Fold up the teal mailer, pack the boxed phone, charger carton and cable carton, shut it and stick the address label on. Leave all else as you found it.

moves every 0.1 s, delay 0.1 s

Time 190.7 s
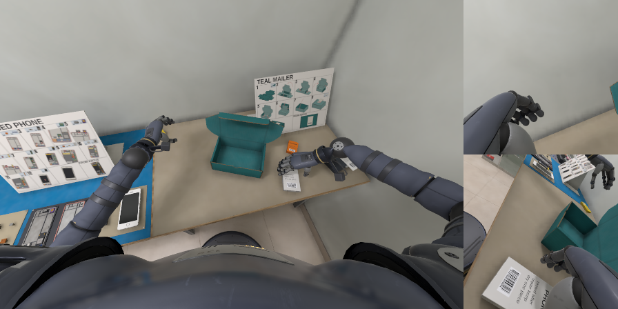C557 R568660324499600500400499509096t515490623i521604625m504604625r488604622l472603603e627584261 L435630360529577557521553418062t515492624i521415626m504415625r487414622l473412610e393616240 E501557

R500516500
R500508500
R500503500
hold
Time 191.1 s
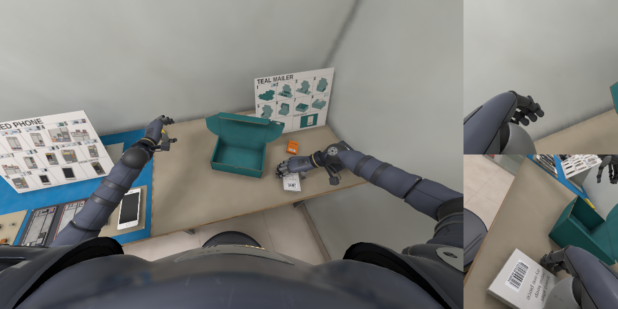C557 R568669324499600500400499509096t515490623i521604625m504604625r488604622l472603603e625587262 L435629360529577557521553418062t515492624i521415626m504415625r487414622l473412610e393616240 E501557

Rt500507501i500496501m500494501r500496500l500499501
Rt500508501r500495500l500498501
Ri500495500r500495500l500497502
Rt500505500i500496499m500495500r500495500l500496502
Rt500504500m500495500r500495500l500496502
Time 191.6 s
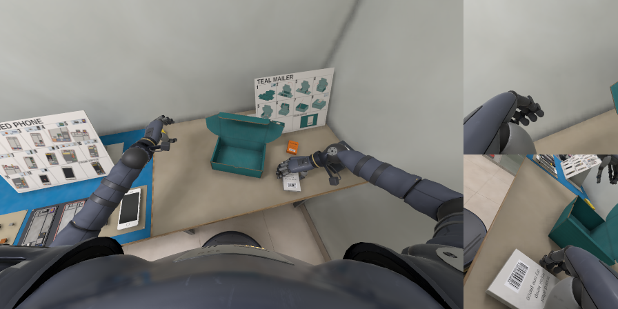C557 R568669324499600500400499509087t515498625i521599626m504601625r488600622l473599605e625587262 L435629360529577557521553418062t515492624i521415626m504415625r487414622l473412610e394616240 E501557

Rt500504500i500496500m500495500r500495500
Rt500505500i500494500m500495500r500495500l500497501
Rt500505500i500494500m500495500r500495500l500496502
Rt500505500i500495500m500495500r500495500
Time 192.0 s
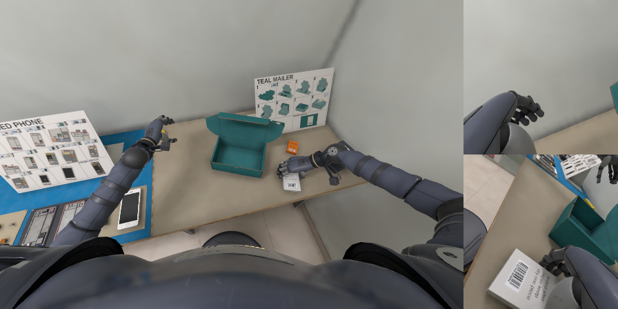C557 R568669324499600500400499509078t515502624i521593625m504597625r488593622l473595607e625587262 L435629360529577557521553418062t515492624i521415626m504415625r487414622l473412610e393616240 E501557

Rt500499500i500494500m500494500r500495500l500493502
Ri500499500r500499500l500492501
Rm500495500r500501500l500493501
Rm500495500l500495500
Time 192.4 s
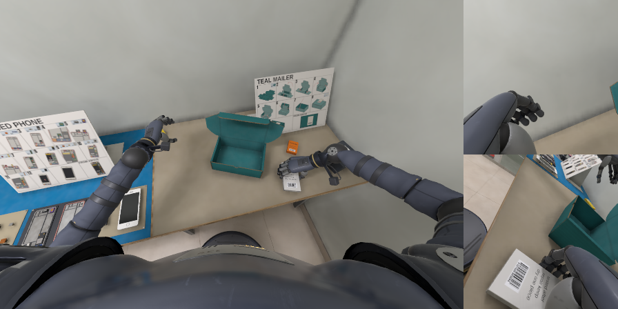C557 R568669324499600500400499509074t515501624i521589625m504591625r488589622l473586609e625587262 L435629360529577557521553418062t515492624i521415626m504415625r487414622l473412610e394616240 E501557

Rm500495500l500495500
Rm500495500
Rt500505500i500497500m500499500l500503500
Rt500510500i500494500m500499500r500499500l500505500
Rt500514500i500493500m500498500
Rm500497500r500498500
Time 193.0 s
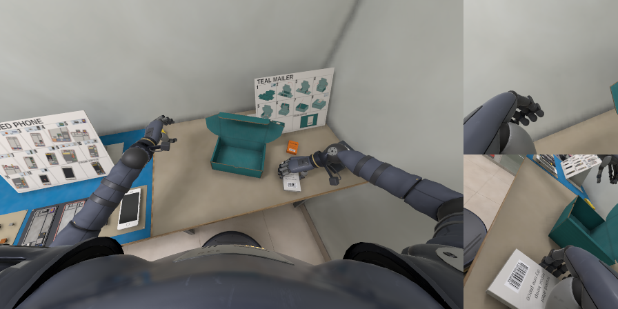C557 R568669324499600500400499509070t515503624i521588625m504589625r488590622l473585609e625587262 L435629360529577557521553418062t515492624i521415626m504415625r487414622l473412610e393616240 E501557

Rt501513500i500492500m500494500l500498500
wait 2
R499484500
R498468500500502499500
R493465503500506499500
